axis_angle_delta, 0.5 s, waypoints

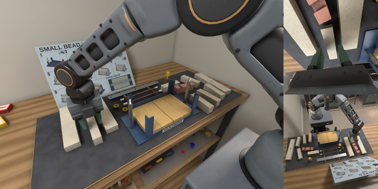R 478 347 76, 0 0 -100, -4 -100 0, 42. Base. Camera 109 361 410, 70 -43 -57, -53 -85 -1

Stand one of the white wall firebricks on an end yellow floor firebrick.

position: 0.0 -0.1 -2.5; gripper: 1.5
base: 0.0 0.0 0.0
